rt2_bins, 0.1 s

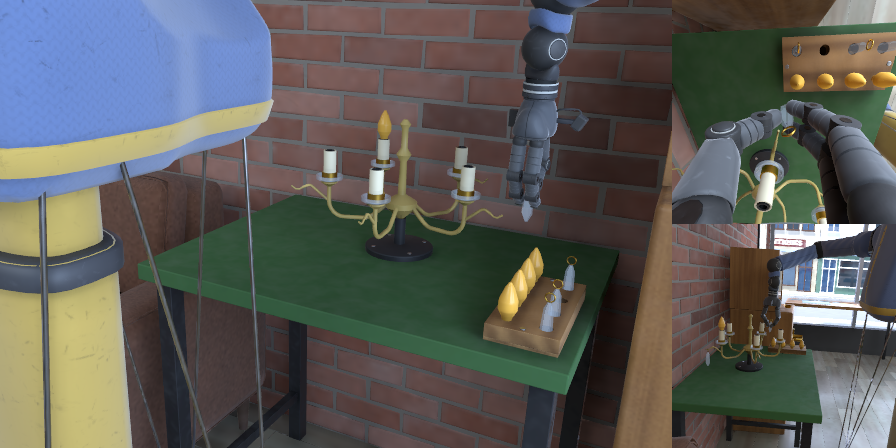R 659 -388 189, 4 0 -100, -100 2 -4, 1, tips 0 -13 176, 15 12 178, -15 10 178. Base. Camera -544 -728 520, 80 51 -32, 54 -84 2

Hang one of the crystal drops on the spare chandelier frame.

0 138 138 132 130 127 94 255 128 128 128 128 128 128 128 128 128 128 128 128
